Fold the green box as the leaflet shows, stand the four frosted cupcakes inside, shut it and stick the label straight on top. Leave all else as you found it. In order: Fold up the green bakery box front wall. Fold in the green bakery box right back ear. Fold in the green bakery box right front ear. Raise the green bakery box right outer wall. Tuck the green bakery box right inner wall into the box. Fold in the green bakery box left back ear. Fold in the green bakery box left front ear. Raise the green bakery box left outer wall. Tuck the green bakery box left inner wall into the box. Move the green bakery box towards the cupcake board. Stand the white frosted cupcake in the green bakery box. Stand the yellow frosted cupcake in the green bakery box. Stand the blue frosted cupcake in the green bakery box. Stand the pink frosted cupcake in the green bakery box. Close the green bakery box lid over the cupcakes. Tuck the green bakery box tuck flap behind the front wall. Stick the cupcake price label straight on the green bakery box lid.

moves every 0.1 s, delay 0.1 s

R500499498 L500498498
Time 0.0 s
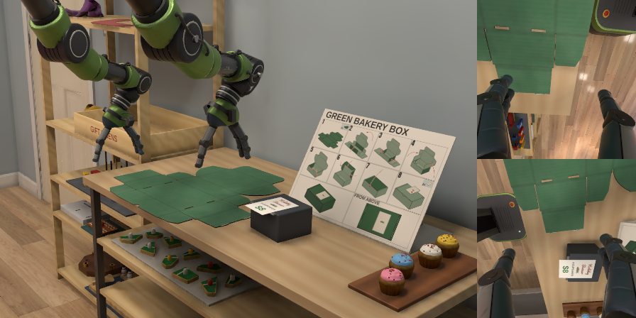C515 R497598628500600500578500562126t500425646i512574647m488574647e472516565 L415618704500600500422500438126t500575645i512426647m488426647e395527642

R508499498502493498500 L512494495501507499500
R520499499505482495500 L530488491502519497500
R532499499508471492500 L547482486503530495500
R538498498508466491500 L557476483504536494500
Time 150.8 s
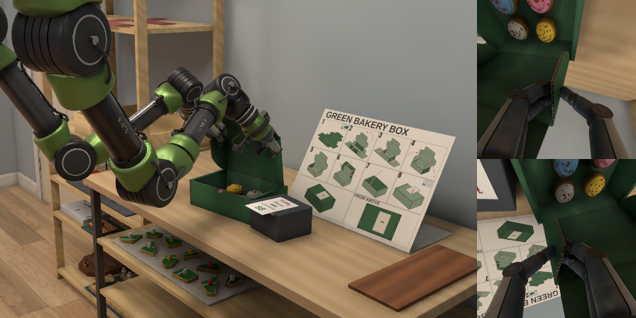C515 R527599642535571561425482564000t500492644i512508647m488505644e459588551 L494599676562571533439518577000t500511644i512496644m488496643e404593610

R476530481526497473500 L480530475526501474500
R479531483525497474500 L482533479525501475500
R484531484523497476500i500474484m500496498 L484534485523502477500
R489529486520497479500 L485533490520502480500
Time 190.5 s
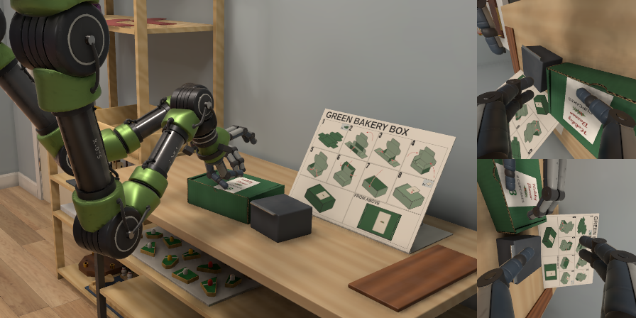C515 R511593615561541567528409530070t500456645i512543647m488542646e445603522 L503614638559569457455572553065t500539645i512458646m488457647e407591612

Lt500508501
L501498498t500509501
L501489498t500510501
L500480498t500510501
L499471499t500508500
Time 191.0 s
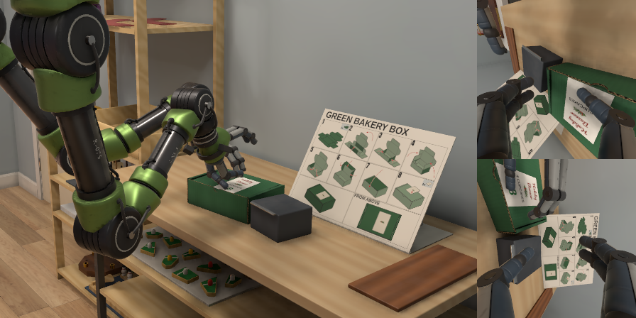C515 R511593615561541567528409530070t500456645i512543647m488542646e445603522 L503613637559569457455572553068t500542646i512458646m488457647e407591612

L489472510502500497500t500500499
L472480528505499492500t500496500
L456488544507499490500t500495500
L445492553507499490500
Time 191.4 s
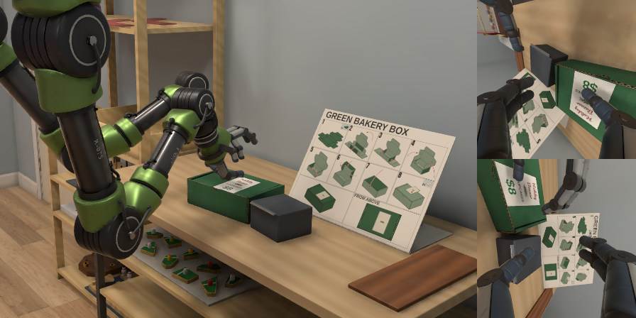C515 R511593615561541567528409530070t500456645i512543647m488542646e445603522 L500605640561568459457572554073t500548645i512458646m488457647e406591614

L442491555507499493500
L441491555507498494500
L441490554507498494500
L440491554507498494500
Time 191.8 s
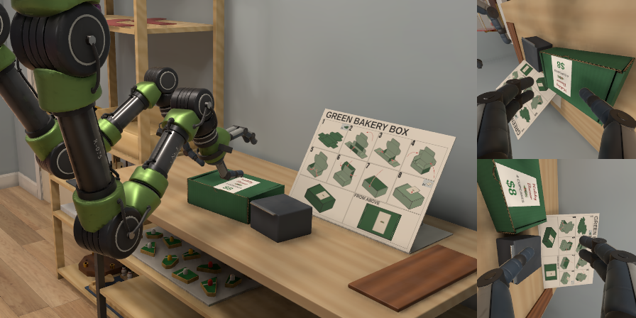C515 R511593615561541567528409530070t500456645i512543647m488542646e445603522 L483602658568564465463572559070t500544646i512458646m488457647e395595617

L450492544507498494500
L468496527
L485498512
hold
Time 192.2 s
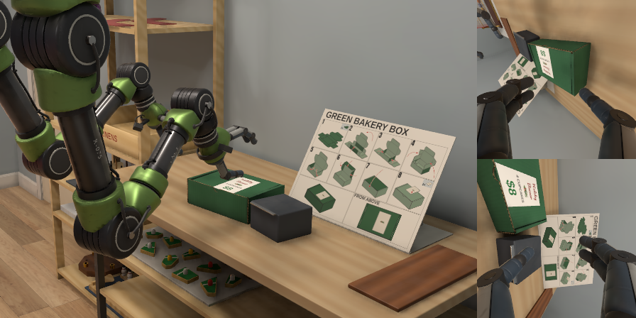C515 R511593615561541567528409530070t500456645i512543647m488542646e445603522 L466600674573562471467570564070t500544646i512458646m488457647e387597620

L499499500
hold
hold
hold
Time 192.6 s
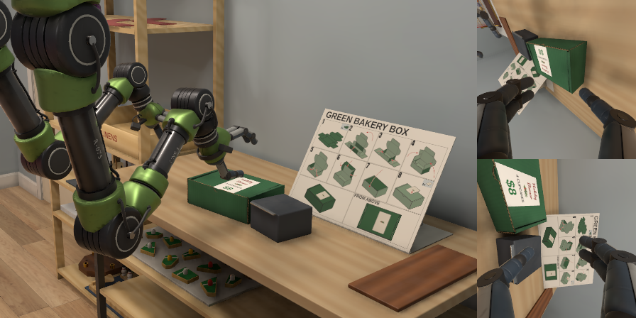C515 R511593615561541567528409530070t500456645i512543647m488542646e445603522 L466600675573562471467569564070t500544646i512458646m488457647e386597620

hold
hold
hold
hold
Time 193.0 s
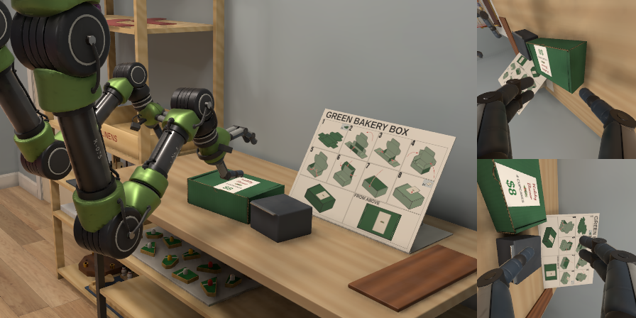C515 R511593615561541567528409530070t500456645i512543647m488542646e445603522 L465600675573562471467569564070t500544646i512458646m488457647e386597620

hold
hold
hold
hold
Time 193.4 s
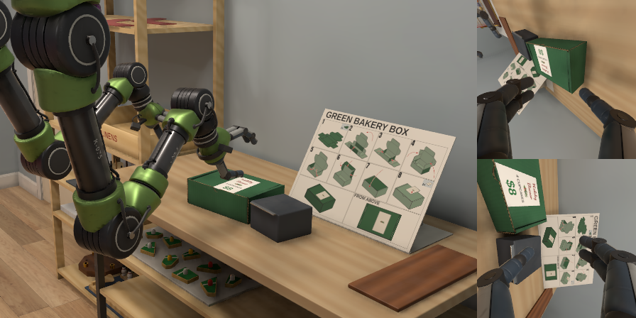C515 R511593615561541567528409530070t500456645i512543647m488542646e445603522 L465600675573562471467569564070t500544646i512458646m488457647e386597620

done
